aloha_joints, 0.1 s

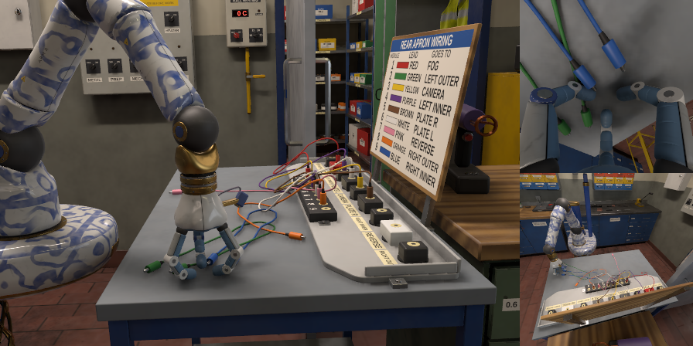R joints 9 30 -21 113 16 40 39, 436 -186 849, 0 0 -100, 18 -98 -1, 33, tips 0 -25 132, 22 12 132, -21 12 132. Torso joints 493. Base. Camera 512 -970 1203, 3 97 -22, 100 -4 -3
[0.162, 0.526, -0.364, 1.978, 0.287, 0.694, 0.685, 0.23, 0.000, -0.025, 0.132, 0.022, 0.012, 0.132, -0.021, 0.012, 0.132, 0.493, 0.000, 0.000, 0.000]

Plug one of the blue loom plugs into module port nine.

[0.138, 0.525, -0.363, 1.986, 0.286, 0.689, 0.709, 0.24, 0.000, -0.025, 0.133, 0.022, 0.013, 0.134, -0.022, 0.013, 0.133, 0.493, 0.000, 0.000, 0.000]
